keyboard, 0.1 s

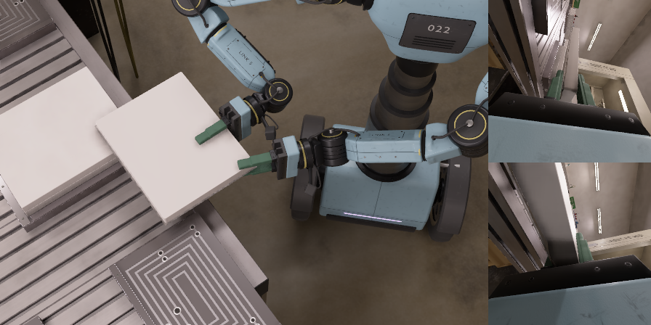R -110 1501 801, -81 0 -59, -1 -100 1, 25. L -17 1499 736, -97 0 -24, -1 -100 1, 25. Camera 1568, -1 89 45, 100 1 0

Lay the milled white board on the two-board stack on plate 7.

R> x25 L> f1 x25
